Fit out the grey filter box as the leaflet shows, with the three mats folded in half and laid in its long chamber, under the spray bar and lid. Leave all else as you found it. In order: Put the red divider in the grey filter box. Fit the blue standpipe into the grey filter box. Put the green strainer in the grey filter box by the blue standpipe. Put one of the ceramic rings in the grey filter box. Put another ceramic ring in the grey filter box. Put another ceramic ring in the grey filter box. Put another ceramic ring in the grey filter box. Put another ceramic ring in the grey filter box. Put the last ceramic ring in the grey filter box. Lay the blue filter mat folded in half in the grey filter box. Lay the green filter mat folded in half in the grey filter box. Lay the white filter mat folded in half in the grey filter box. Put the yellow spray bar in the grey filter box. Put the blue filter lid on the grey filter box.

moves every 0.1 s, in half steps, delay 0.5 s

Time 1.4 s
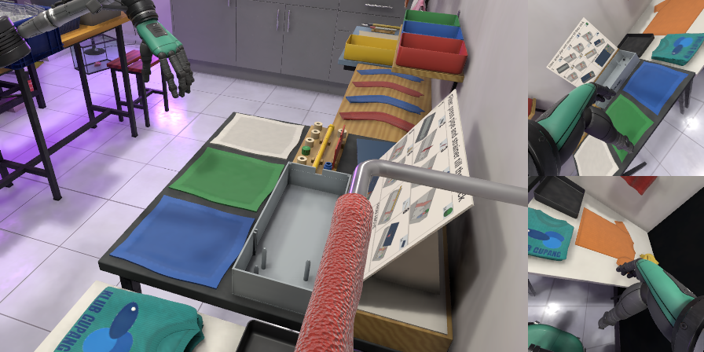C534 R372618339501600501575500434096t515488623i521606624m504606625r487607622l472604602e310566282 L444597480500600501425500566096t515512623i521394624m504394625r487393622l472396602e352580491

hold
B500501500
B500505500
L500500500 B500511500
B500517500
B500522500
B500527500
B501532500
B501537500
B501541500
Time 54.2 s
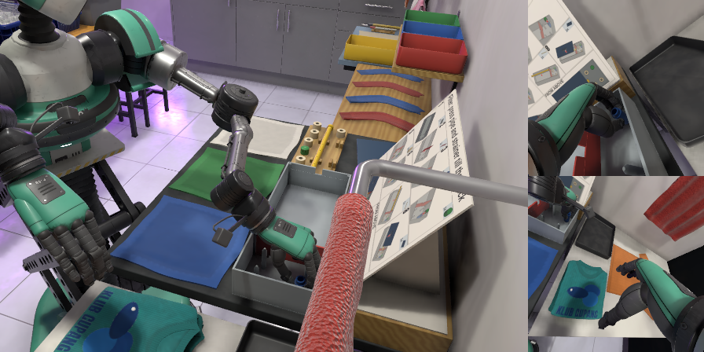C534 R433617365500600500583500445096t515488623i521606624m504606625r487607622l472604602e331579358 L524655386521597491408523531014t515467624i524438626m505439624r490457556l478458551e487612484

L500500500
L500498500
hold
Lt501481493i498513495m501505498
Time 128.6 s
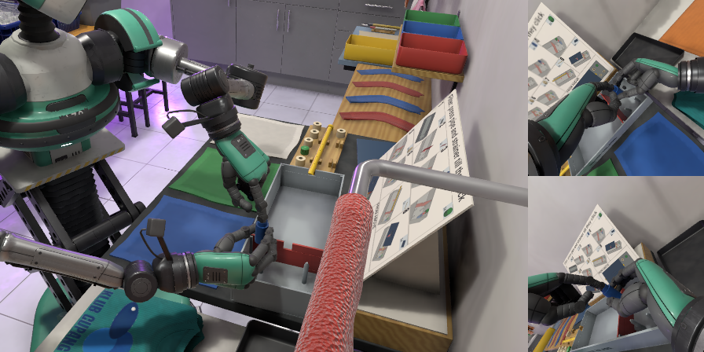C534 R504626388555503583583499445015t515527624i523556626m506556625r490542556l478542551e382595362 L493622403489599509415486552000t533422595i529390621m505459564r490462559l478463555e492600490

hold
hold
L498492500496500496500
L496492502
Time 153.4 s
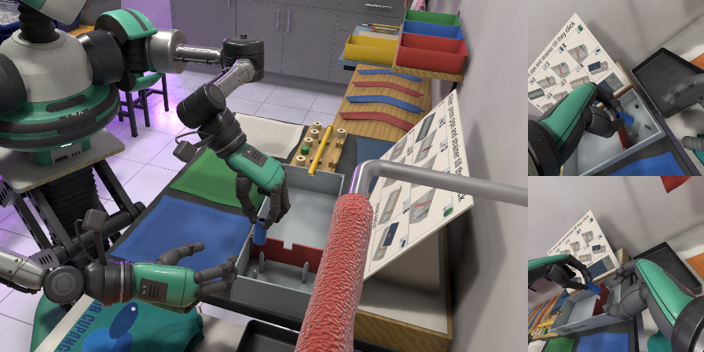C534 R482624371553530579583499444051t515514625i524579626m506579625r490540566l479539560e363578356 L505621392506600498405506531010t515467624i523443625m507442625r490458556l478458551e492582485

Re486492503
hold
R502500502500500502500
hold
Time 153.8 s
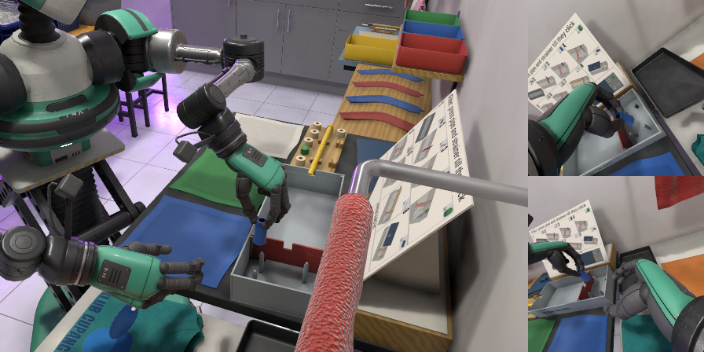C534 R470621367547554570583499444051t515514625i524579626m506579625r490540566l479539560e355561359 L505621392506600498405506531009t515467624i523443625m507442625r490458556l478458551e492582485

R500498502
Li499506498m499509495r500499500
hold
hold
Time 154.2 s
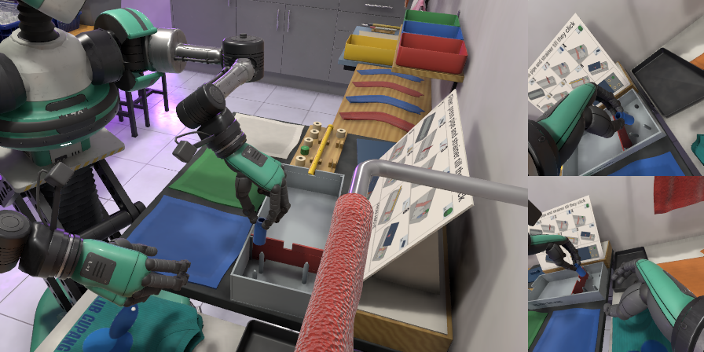C534 R466621366544560566584499445051t515514625i524579626m506579625r490540566l479539560e350558361 L505621392506600498405507531009t515467624i523443625m507442625r490458556l478458551e492582486

R500500498
hold
hold
hold
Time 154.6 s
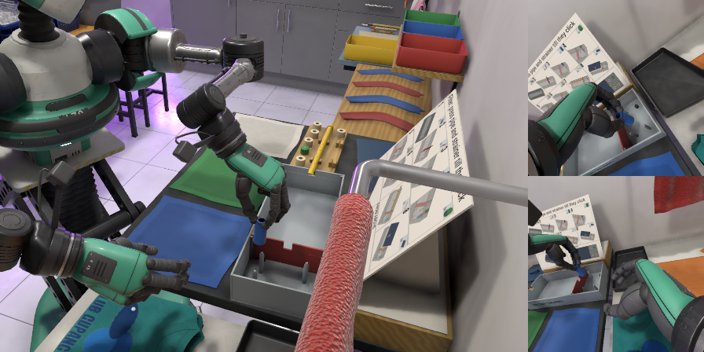C534 R466621366544561566583500445051t515514625i524579626m506579625r490540566l479539560e350558361 L505621392506600498405507531009t515467624i524443625m506442625r490457556l478458551e492582485

L508504497
L519510494500500498500
L531518489500498498500
L538522484500498496500
L544524482500498496500
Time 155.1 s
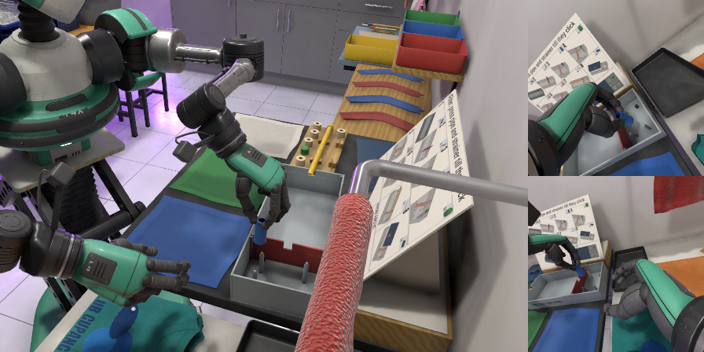C534 R467621366544561566583500445051t515514625i524579626m506579625r490540566l479539560e350558361 L505621392506600498405507531009t516467624i524443625m506442625r490457556l478458551e492582485

R500498500 L544526482498498496500t501486496
L544526484498496496500t500487496
L542526486499498494500t501485495i498507498m500510495e494506481
L535530487500498496500t500487496i499506498m500509496
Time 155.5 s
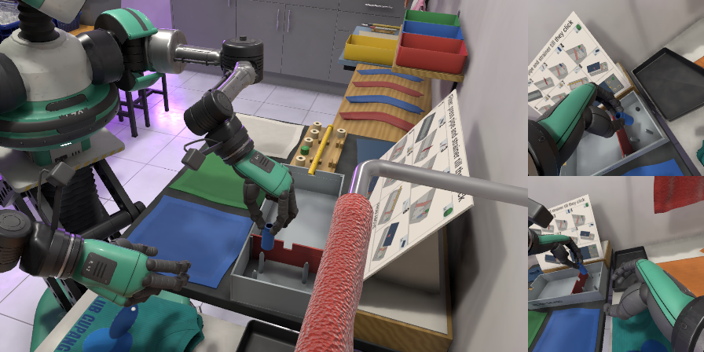C534 R467621366544561566583500445051t515514625i524579626m506579625r490540566l479539560e350558361 L509624390507600498405507531009t516467624i524443625m506442625r490457556l478458551e492583485

L529534489t501486495i499507497m500509495
L521542492500498498500t500487496i499507498
L513546493498500498500i498506498
L508552497
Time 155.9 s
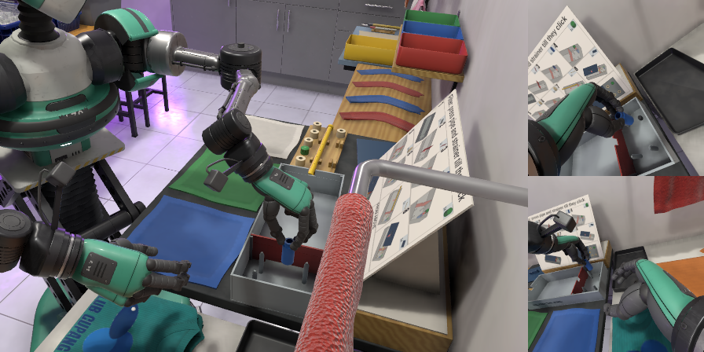C534 R467621366544561566583500445051t515514625i524579626m506579625r490540566l479539560e350558361 L518629387510600498405510529009t516467624i524443625m506442625r490457556l478458551e490585481

L506552501
L504542500
L502530500
L500516500
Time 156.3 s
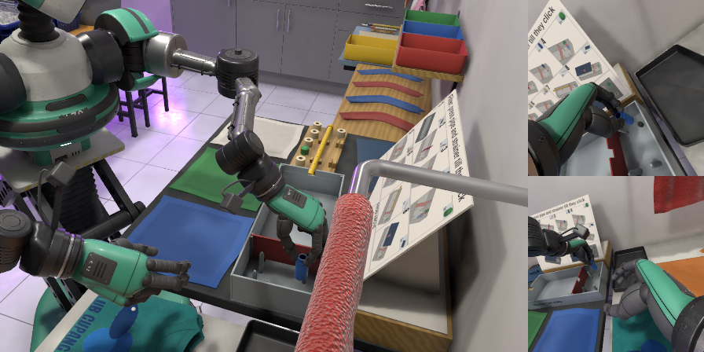C534 R467621366544561566583500445051t515514625i524579626m506579625r490540566l479539560e350558361 L524637385512599499405511528009t515467624i524443625m507441625r490457556l478458551e489588478

hold
L500498500
hold
hold
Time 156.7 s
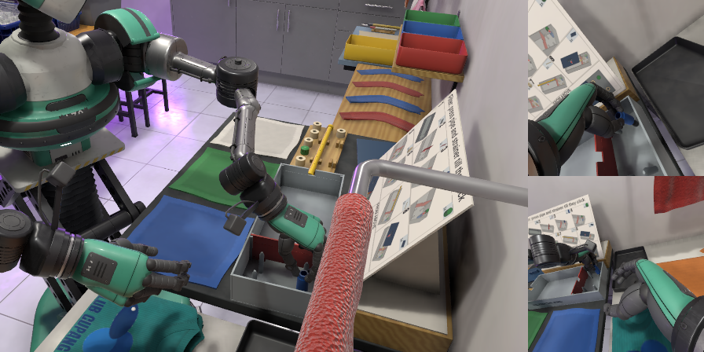C534 R467621366544561566583500445051t515514625i524579626m506579625r490540566l479539560e350558361 L525646384512599498405512528010t515467624i524443625m507441625r490457556l478458551e488593478

L498502498502500498500
L496504498504500496500
L496506498506500497500
L498506498506500497500
L500506498
L498506500
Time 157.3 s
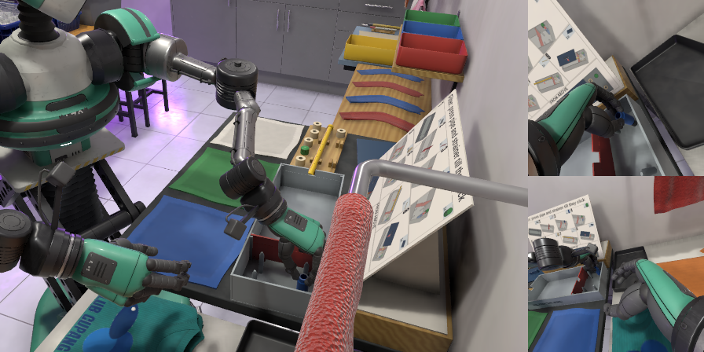C534 R467621366544561566583500445051t515514625i524579626m506579625r490540566l479539560e350558361 L525648384512599498405512528010t515467624i524443625m507441625r490457556l478458551e488594477

L500506500e500496498
L500506500t502487496
L500504500
L500504500
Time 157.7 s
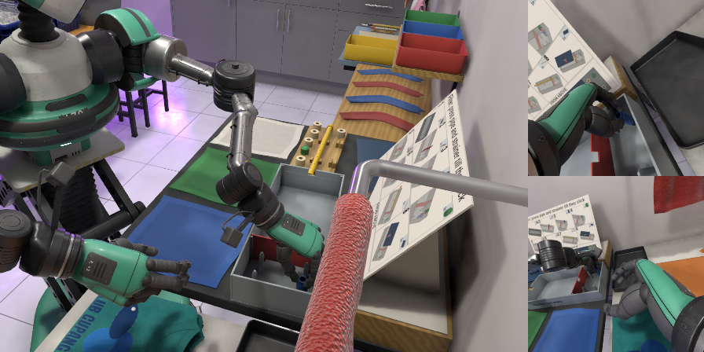C534 R467621366544561566583500445051t515514625i524579626m506579625r490540566l479539560e350558361 L525649384514599502405513529010t515467624i524443625m507441625r490457556l478458551e487594475

L500506502
L500506502t500486496m499507497
L502506502
L502506500
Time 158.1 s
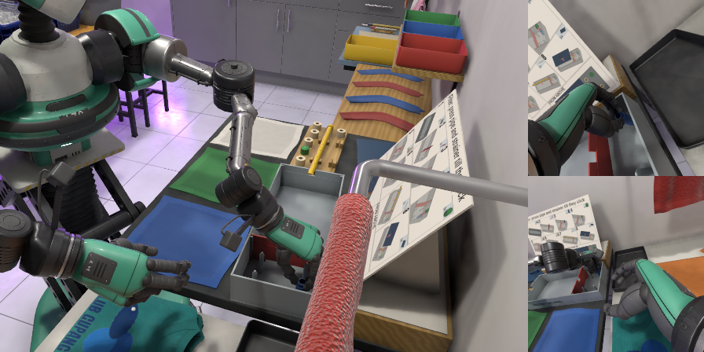C534 R467621366544561566583500445051t515514625i524579626m506579625r490540566l479539560e350558361 L525651384514599502405513529009t515467624i523443625m507443624r490457556l478458551e487594475

L500506500
L500506500
L500506500
L500510500t500484495i499508497
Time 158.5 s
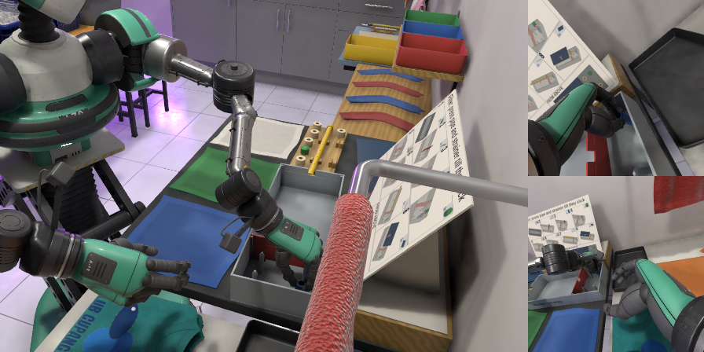C534 R467621366544561566583500445051t515514625i524579626m506579625r490540566l479539560e350558361 L525652384514599502405513529009t516467624i523443625m506444624r490457556l478458551e487594475

L500500500t500481493i498509496m500508496
hold
Li498509497
hold
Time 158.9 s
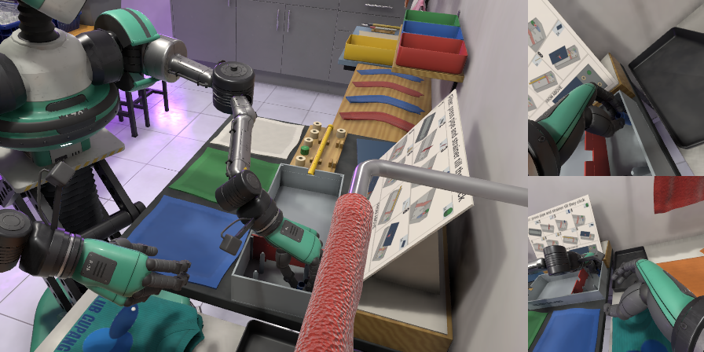C534 R466621366544561566583499445051t515514625i524579626m506579625r490540566l479539560e350558361 L525653384514599502405513529008t516467624i523443625m506444624r490457556l478458551e487595474

hold
hold
L500504500t499485495i499508497m500507497
L500506500t499483494i498509497
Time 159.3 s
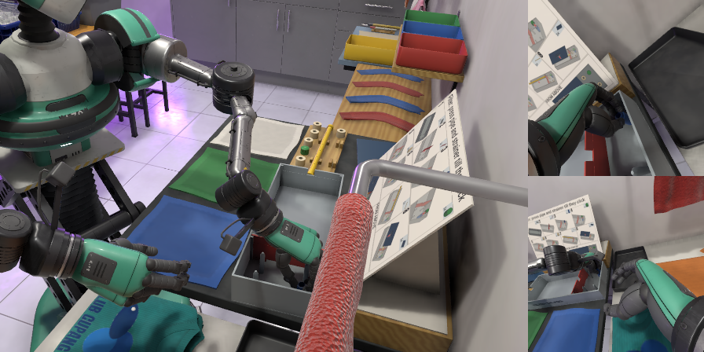C534 R467621366544561566583500445051t515514625i524579626m506579625r490540566l479539560e350558361 L525653384514599502405513529008t516467624i523443625m506444624r490457556l478458551e487595474

L500510500t500481493i498510496m500508496
L500514500t500478491i497511495m499510495
L500516500t501475490i497513495m499511495
L500520500t501474489
L500522502i498513495
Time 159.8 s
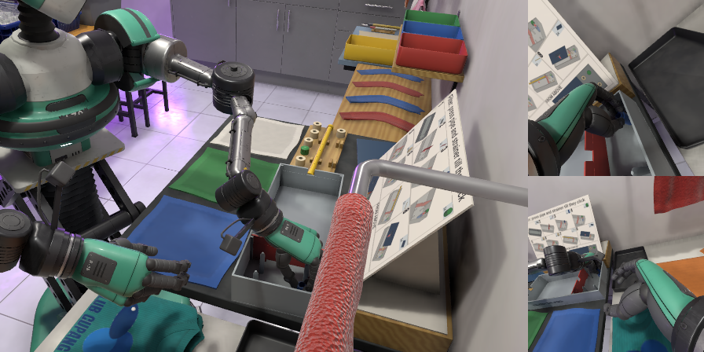C534 R466620366544561566583499445051t515514625i524579626m506579625r490540566l479539560e350558361 L525653384515599502405513529008t516466624i524443626m506444624r490457556l478458551e487595474

L500524502
L502526502
Lt503475489i497514494
hold
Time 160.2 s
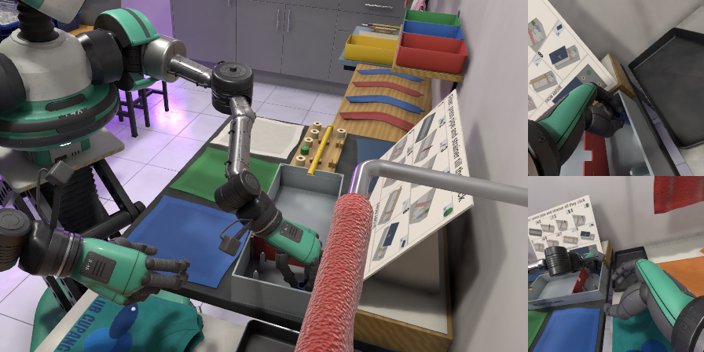C534 R466620366544561566583499445051t515514625i524579626m506579625r490540566l479539560e350558361 L525653383515599502405514529007t515466624i523443625m506444624r490457556l478458551e486595474

hold
L502520500t502478492i497512495m500510496
L500516500t502481493i498511496m500509496
L500512500t501482494i498511496
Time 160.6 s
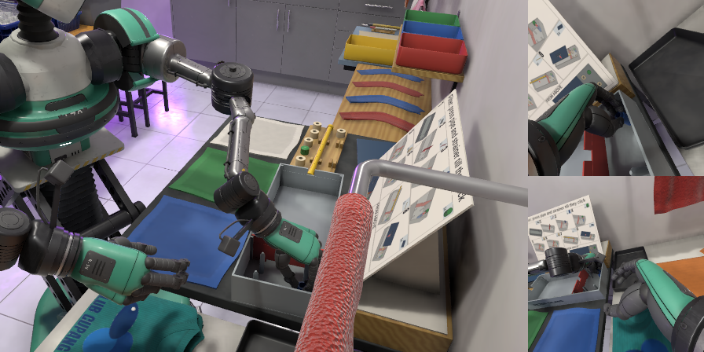C534 R466620366544561566583499445051t515514625i524579626m506579625r490540566l479539560e351558361 L525653384516599501405515529007t515465623i524443626m506443624r490457556l478458551e486596474

L500510500t501483494i498510496m500508497
L500506500502500504500t501484494
L500502500i497509496m499507497
L500498498t500485495
L500496500
L500496500t501485495
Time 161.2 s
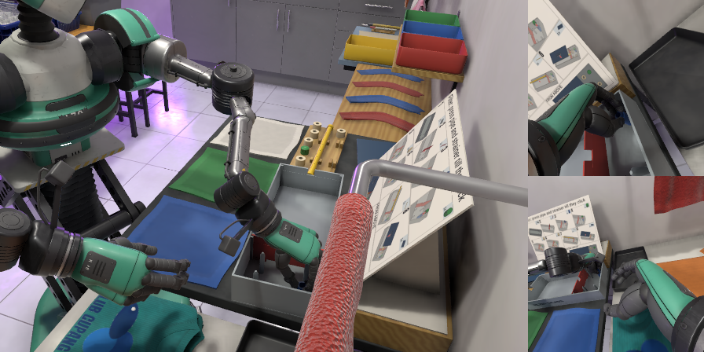C534 R466620366544561566583499445051t515514625i524579626m506579625r490540566l479539560e350558361 L525653384516599502405515529007t516465624i525443626m506443624r490457556l478458551e486596474

Lt501488496i499508497m500506497
L500496500t500490497i499507498m501504498
hold
hold
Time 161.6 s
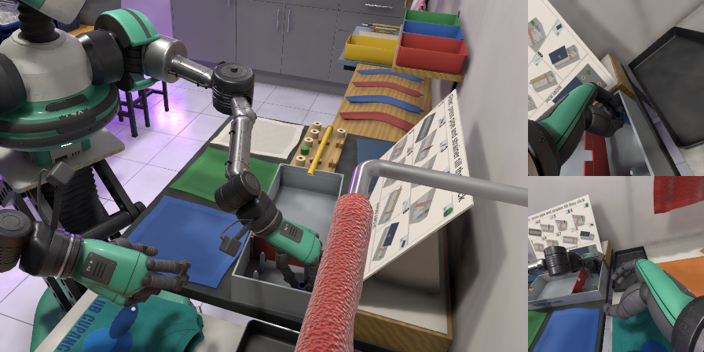C534 R467621366544561566583500445051t515514625i524579626m506579625r490540566l479539560e350558361 L525653384515599502405514529007t516466624i524443625m505443625r490457556l478458551e487596474

Lt500488496m500505497
Lt500485495i498509497m500506497
L500494500t501485495m499507497
L500492500
L500490500m500507496
Lt500490497i498506498m500505497
L498490500
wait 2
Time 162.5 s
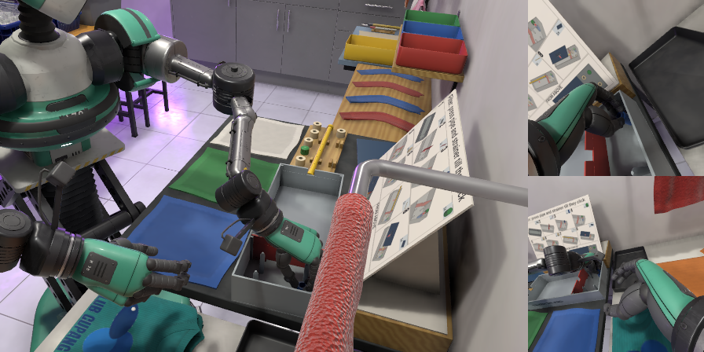C534 R467621366544561566583500445051t515514625i524579626m506579625r490540566l479539560e350558361 L525653384514599502405513528008t516466624i524443626m506443625r490457556l478458551e487595475

hold
Lt500488496i499508497m500505498
Lt500494498
L500504502t500499500i500502499m501499501
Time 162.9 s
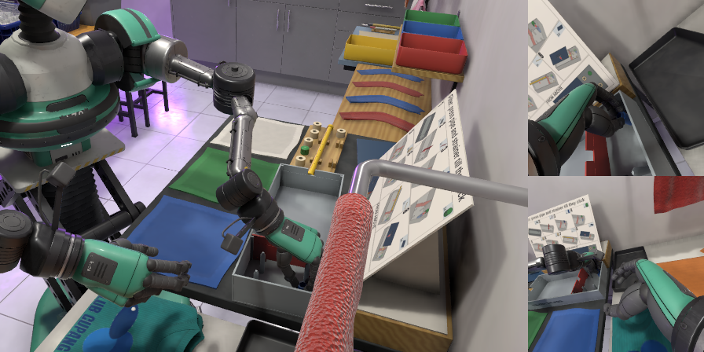C534 R467621366544561566583500445051t515514625i524579626m506579625r490540566l479539560e350558361 L525652383514599502405513529008t516466624i524443626m506443625r490457556l478458551e487595474

L500504504
Ll500500501
Lt500499500i499503499
L500504502t500497499i499504499m499501500
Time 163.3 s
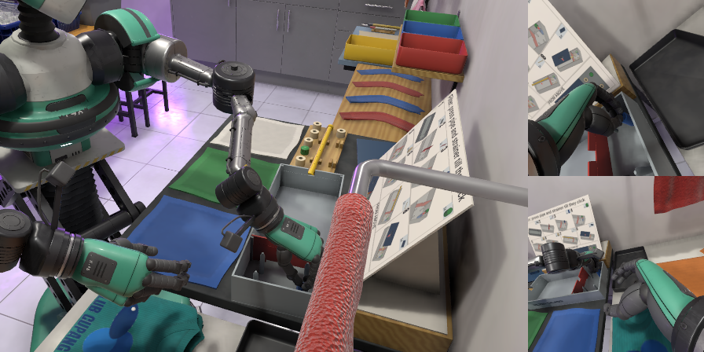C534 R466621366544561566583499445051t515514625i524579626m506579625r490540566l479539560e350558361 L525651383514599502405513529000t516460622i523446625m506448623r490457556l478458551e487595474

Lt501496498i499505498m499502499
L500494504t500498499i499503499m500500499r500500501
L498472504t500507501i500494500m501491501r500502504l500500501
L499448514t499518503i502485501m501482503r500504505l500501504
L497432526t499520503i500481501m500481502r500501504l501502504e517464528
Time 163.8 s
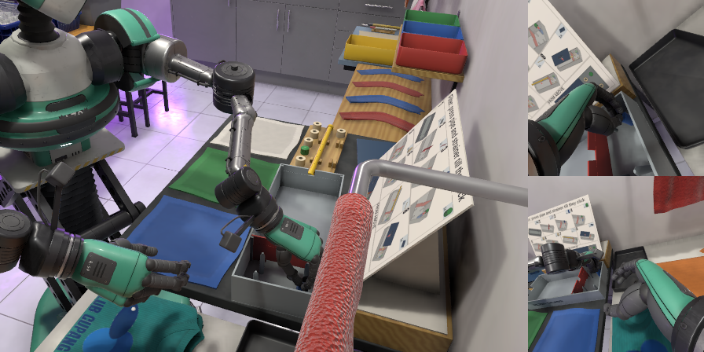C534 R466621366544561566583500445051t515514625i524579626m506579625r490540566l479539560e350558361 L524651383514599502405513529000t515459622i524446625m506447624r490457556l478458551e487595475

L499440548500498500500r500500503l501501503
L501458570500496500500i499494500r500500502l500500502
L505480591498496500500m500499500r500500502l500500502
L508492603498494502500r500500502
L509498609r500500502l500500502e520496600
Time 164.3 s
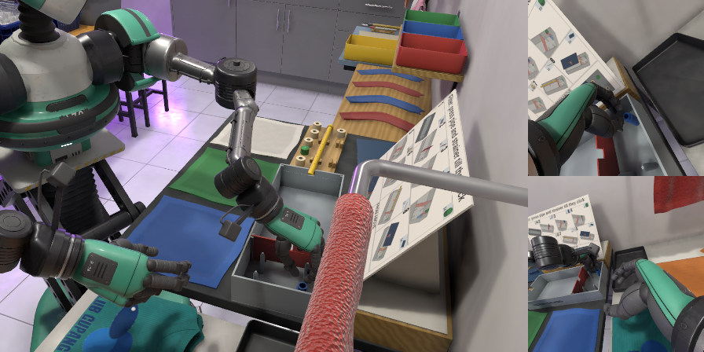C534 R467621366544561566584500445051t515514625i524579626m506579625r490540566l479539560e350558361 L524644385514599502405513529019t515470624i525436625m507435625r490460561l478459554e488593476

L509500611500494500500r500500502e514496604
L507500609500494500500e506496605
L507500609500494500500r500500501l501501501e498500604
L509496607498494502500e490496605
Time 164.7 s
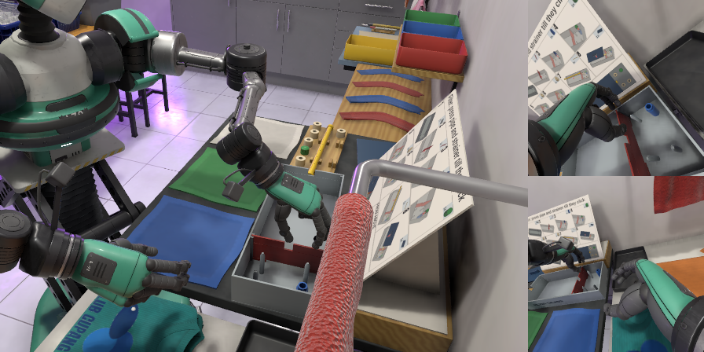C534 R467621366544561566583500445051t515514625i524579626m506579625r490540566l479539560e350558361 L525637400515599501405514526037t515479625i524427626m506427625r490460563l478460557e493588489

L509500609
L507500609500496500500
L507498609500494500500
L507498609498494500500
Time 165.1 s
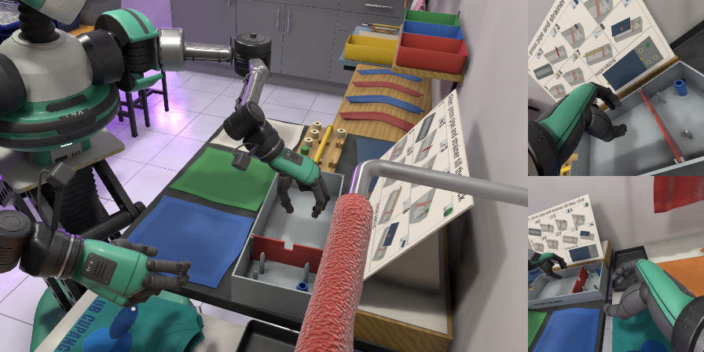C534 R467621366544561566583500445051t515514625i524579626m506579625r490540566l479539560e350558361 L526637422515599501404514522037t515479625i524427626m506427625r490460566l478460559e497588511

L509498607498494500500
L507498607
L507498607500496500500
L507498609498494502500
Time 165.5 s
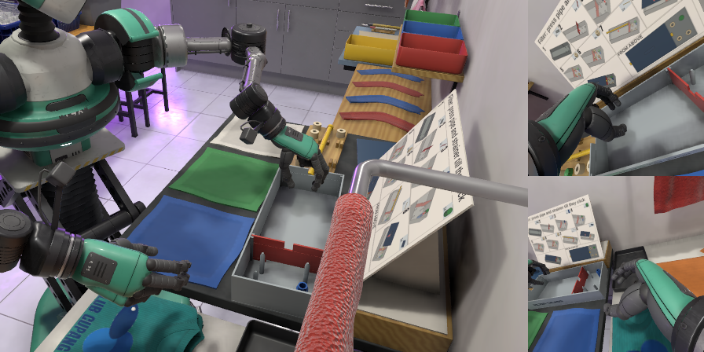C534 R467621366544561566583500445051t515514625i524579626m506579625r490540566l479539560e350558361 L528636444515599500403515519037t515479625i524427626m506427625r490460566l479461559e493588532

L509500607498494502500
L511502608500494500500e421502571
L512504606500494500500
L516508606
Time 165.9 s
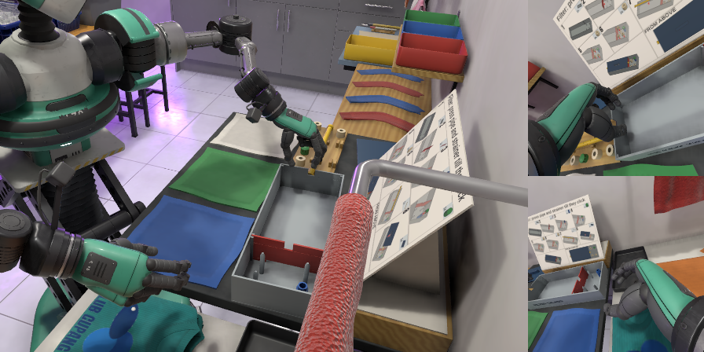C534 R467621366544561566584500445051t515514625i524579626m506579625r490540566l479539560e350558361 L530636469515599499402515515037t515479625i524427626m506427625r490460566l479461559e480588557

L518512606500496500500
L520516604500494500500
L520518600500494500500e437500526
L517530588500496500500e450506517
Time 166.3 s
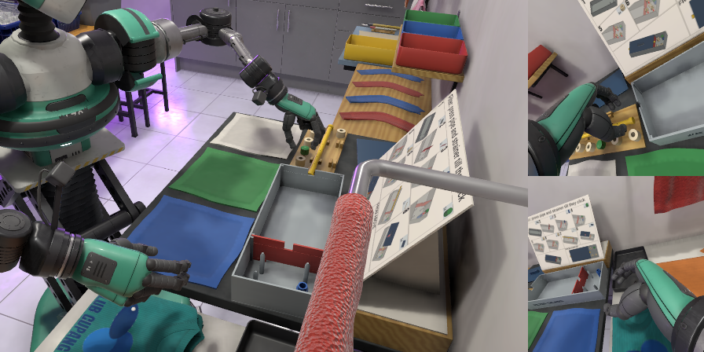C534 R467621366544561566583500445051t515514625i524579626m506579625r490540566l479539560e350558361 L532636489515599499402515511037t515479625i524427626m506427625r490460566l479461559e468587569

L513548570500496500500
L510558545
L504556520
L501540506
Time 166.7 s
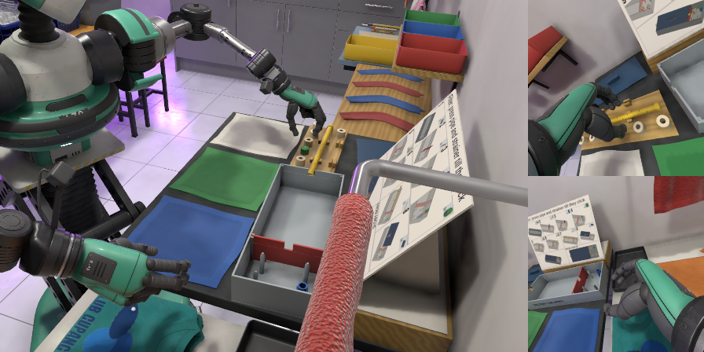C534 R467621366544561566583499445051t515514625i524579626m506579625r490540566l479539560e350558361 L536639513515599499401515508037t515479625i524427626m506427625r490460566l479461559e449587579

L500518500
L500504500
hold
hold
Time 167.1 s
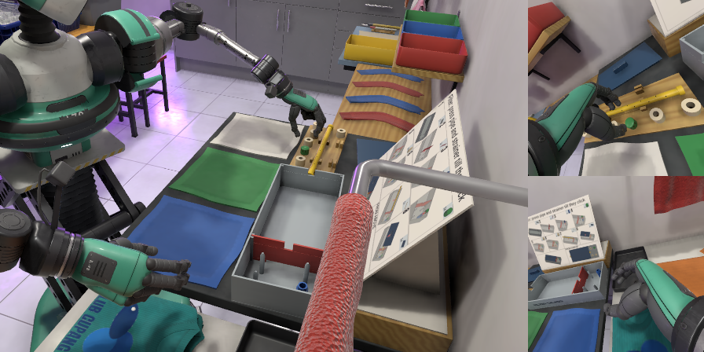C534 R467620366544561566583499445051t515514625i524579626m506579625r490540566l479539560e350558361 L538648523515599499401515506037t515479625i524427626m506427625r490460566l479461559e444587581

hold
hold
L502496498
hold
hold
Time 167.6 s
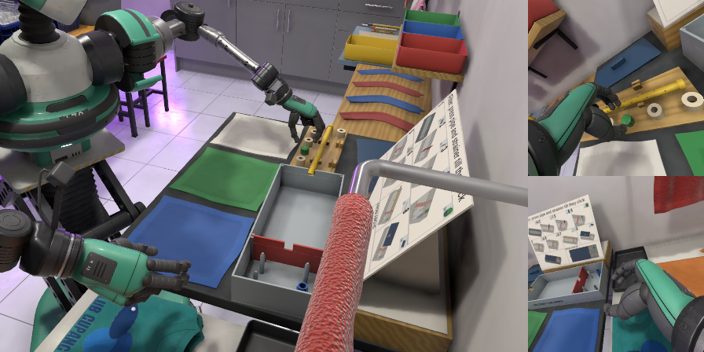C534 R467621366544561566583500445051t515514625i524579626m506579625r490540566l479539560e350558361 L538652523515599499401515506037t515479625i524427626m506427625r490460566l479461559e445587581

L500498500
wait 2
L498504500
L498508500500500502500
L498512500
L498512500500500504500
L498512500
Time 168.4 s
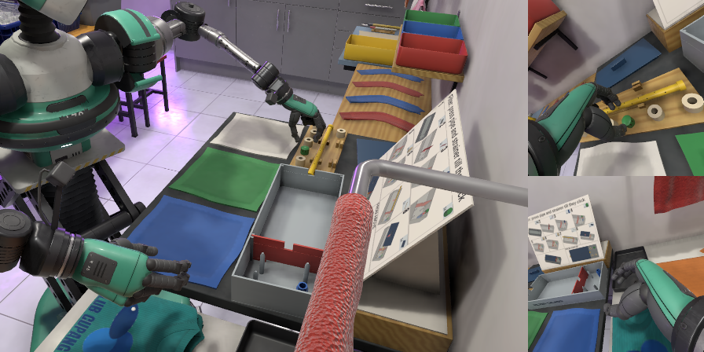C534 R467621366544561566583500445051t515514625i524579626m506579625r490540566l479539560e350558361 L538652523515599499401515506037t515479625i524427626m506427625r490460566l479461559e446587580

L498510500502500504500
L498512500
L498510500
L498512502
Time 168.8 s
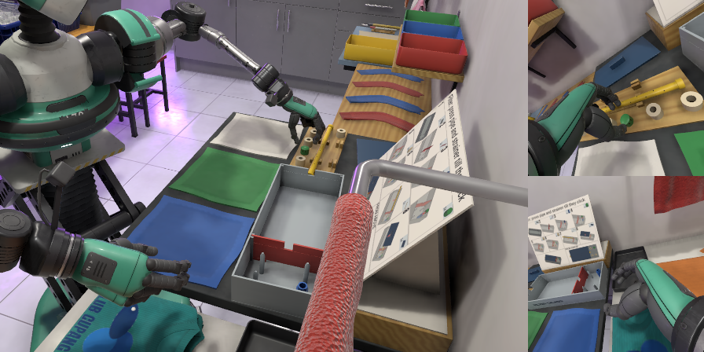C534 R467621366544561566583500445051t515514625i524579626m506579625r490540566l479539560e350558361 L538654523514599499401514506037t515479625i524427626m506427625r490460566l479461559e446587580

L500512502
L500512500
L500512500
L500512500
